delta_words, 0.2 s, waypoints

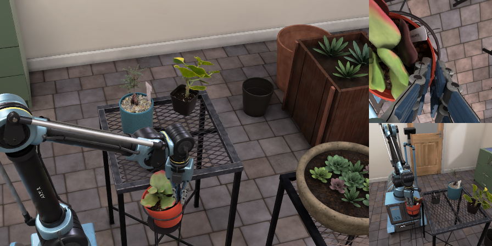R 24 1349 1167, 4 100 -2, 98 -4 -20, 8. Camera 2165, 2 66 75, 100 -3 0

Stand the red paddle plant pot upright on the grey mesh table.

R left 8 up 18 away 2 tipright 5 close 8
